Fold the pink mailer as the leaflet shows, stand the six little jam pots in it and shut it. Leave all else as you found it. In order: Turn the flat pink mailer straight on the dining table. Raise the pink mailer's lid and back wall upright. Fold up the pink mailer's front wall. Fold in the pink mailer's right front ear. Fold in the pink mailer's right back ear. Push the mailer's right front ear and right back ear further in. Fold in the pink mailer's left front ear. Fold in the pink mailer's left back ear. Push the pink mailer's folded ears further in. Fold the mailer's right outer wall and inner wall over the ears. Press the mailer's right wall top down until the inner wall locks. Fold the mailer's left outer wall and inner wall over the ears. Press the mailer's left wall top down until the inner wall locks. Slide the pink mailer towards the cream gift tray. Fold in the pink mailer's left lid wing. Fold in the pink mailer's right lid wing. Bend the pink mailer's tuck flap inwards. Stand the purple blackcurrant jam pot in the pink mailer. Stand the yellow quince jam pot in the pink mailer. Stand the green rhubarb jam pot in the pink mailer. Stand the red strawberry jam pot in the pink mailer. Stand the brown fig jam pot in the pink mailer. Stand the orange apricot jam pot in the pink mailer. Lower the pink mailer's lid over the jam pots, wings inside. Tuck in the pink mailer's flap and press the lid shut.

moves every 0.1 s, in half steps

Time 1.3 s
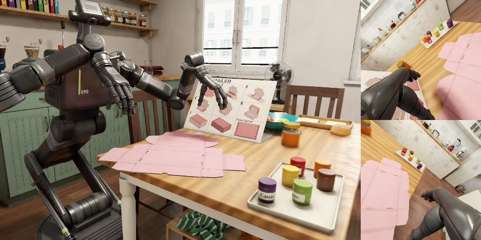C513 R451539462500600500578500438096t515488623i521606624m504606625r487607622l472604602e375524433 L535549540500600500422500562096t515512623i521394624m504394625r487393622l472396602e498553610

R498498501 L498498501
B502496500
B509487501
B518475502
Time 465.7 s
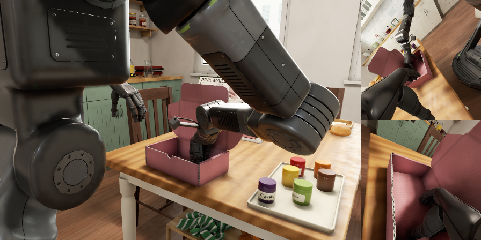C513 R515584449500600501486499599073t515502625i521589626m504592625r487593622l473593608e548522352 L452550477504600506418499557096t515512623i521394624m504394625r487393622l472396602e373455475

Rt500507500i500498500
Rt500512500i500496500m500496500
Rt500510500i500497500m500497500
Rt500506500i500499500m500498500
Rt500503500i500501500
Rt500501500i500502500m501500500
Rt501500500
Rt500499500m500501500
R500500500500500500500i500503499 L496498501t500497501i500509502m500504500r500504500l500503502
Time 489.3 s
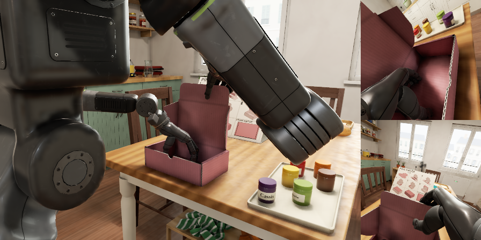C513 R527525463480581554560466573031t515523625i521568625m504568625r488568622l473569609e546524349 L501584460502600501400502491076t515498624i521408625m504407625r487407622l473407607e399527456

Rt500505500i500495500m500495500r500495500l500495500 Lt500490501
Rt500505500i500495500m500495500r500495500l500495500
Rt500505500i500495500m500495500r500495500l500495500 Lt500491501
Rt500505500i500495500m500495500r500495500l500495500 Lm500504500
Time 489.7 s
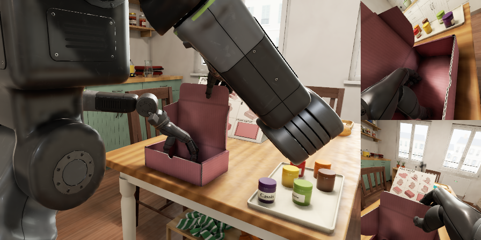C513 R527525463480581554560466573019t515529625i521562625m504562625r488562621l473562609e546524349 L501584460501600501400501491076t515498624i521408625m504407625r487407622l473407608e399527456

Rt500505500i500495500m500495500r500495500l500495500
Rt500505500i500495500m500495500r500495500l500495500 Ll498498499
Rt500505500i500495500m500495500r500495500l500495500 Lt500492501
Rt500505500i500494500m500495500r500495500l500495500
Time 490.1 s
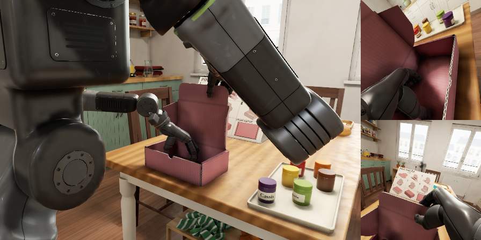C513 R527525463480581554560466573006t515535625i521556626m504556625r488556622l472556609e546524349 L501584460501600501400501491076t515498624i521408625m504408625r487407622l473408608e400527456

Rt500505500i500494500m500495500r500495500
Rt500506500i500495500m500496500r500496500
Rt500502499i500497499m500499500r500496500l500498500 Ll498496498
Rt501515494i500490496m500497498r500495500l500496500 Lm500503501
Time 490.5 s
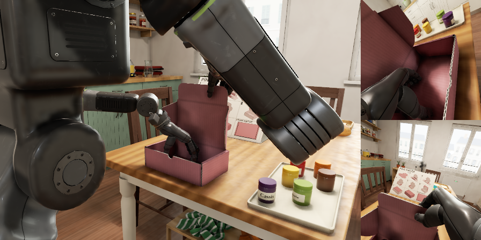C513 R527525463480581554560466573002t515536625i521553626m504552625r488550622l472552609e546524349 L501584460501600501400501491076t515498625i521408625m504408625r487407622l473408608e400527456

Rt503529486i499483492m501494496 Ll498495498
Rt505539479i498481490m501492495
Ri497483491 Lt500493500l498494497
Rr501494497
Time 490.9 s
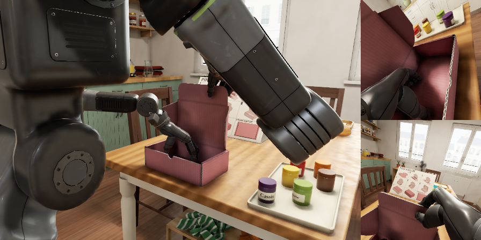C513 R527526463480582554560467573000t516539624i522552626m505550624r487549622l472550609e546524349 L501584460501600501400501491076t515498624i521408625m504407625r487407622l473408608e400527456

Rt504534482i497481490l501498499 Ll498494497
Ll498493497
Lm500504502
Re513488500 Lt500494501l498493497
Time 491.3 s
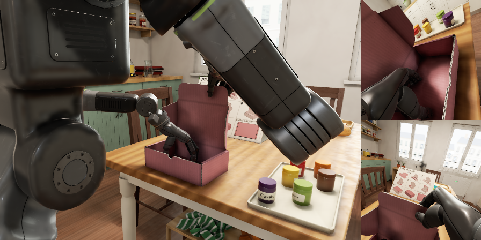C513 R527526463480582554559466573000t516539624i521552626m505550624r487548622l472549609e546524349 L501584460501600501400501490075t515498624i521408625m504407625r487407622l473407608e399527456

Re532468499 Ll498493497
Re546448499
Re548440501 Lm500504501
Re545438503
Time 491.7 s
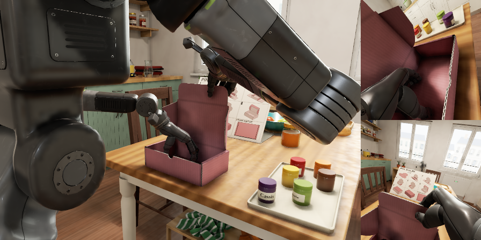C513 R527526463480582554559466573000t516539624i521552625m505550624r487548622l472549609e554516349 L501584460501600501400501490075t515498625i521408625m504407626r487407622l473406607e399527456

Re540438506 Ll497493497
Re536436506 Lt501495500
R502498501503500497500e526452503 Lm500504500
R501500498516500488500e509488490 Lt501496500
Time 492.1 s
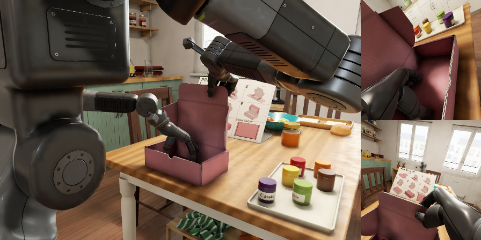C513 R527526463481581556559464573000t516539624i521552626m505550624r487548622l472549609e560505350 L501584460501600501400501490075t514498624i521408625m504407625r487407622l473406607e399527456

R497502495527502479500 Lt501496501
R495504494533502474500
R497504497533502472500 Lt501497501l496494497
R499508498535500473500 Lm500505500
